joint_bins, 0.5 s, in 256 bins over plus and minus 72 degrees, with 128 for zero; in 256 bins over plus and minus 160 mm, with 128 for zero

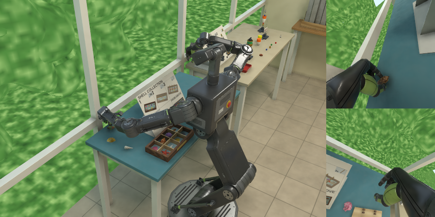R joints 146 81 -120 118 -97 82 -134, 423 -376 330, -1 0 -100, 98 -18 -1, 13, tips 14 27 125, 15 66 126, 6 44 74, -10 40 66, -22 39 60. L joints 64 40 -70 57 98 -52 -46, 613 266 23, 0 0 -100, -65 76 0, 7, tips 15 -32 124, 15 -63 125, 7 -44 67, -10 -40 59, -21 -40 54. Torso joints 442. Base. Camera -744 1414 1398, 51 -64 -57, -78 -62 0

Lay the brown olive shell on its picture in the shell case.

128 128 128 128 128 128 128 33 128 128 128 128 128 128 128 128 128 128 128 128 128 128 128 132 146 131 161 126 119 142 0 128 128 128 128 128 128 128 128 127 128 128 128 128 128 128 128 128 128 128
